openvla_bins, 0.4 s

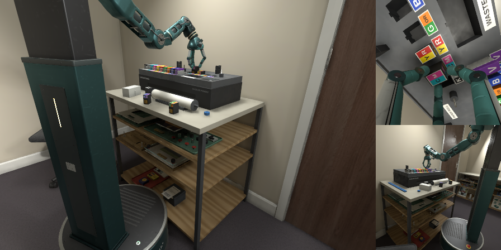R 45 -371 1231, 0 92 39, -97 -9 22, 41, tips 0 -29 152, 24 14 152, -25 15 152. Base. Camera 1107, 2 -92 -38

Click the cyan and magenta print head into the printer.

129 122 126 128 127 129 22 128 141 128 118 122 128 138 122 128 128 128 128
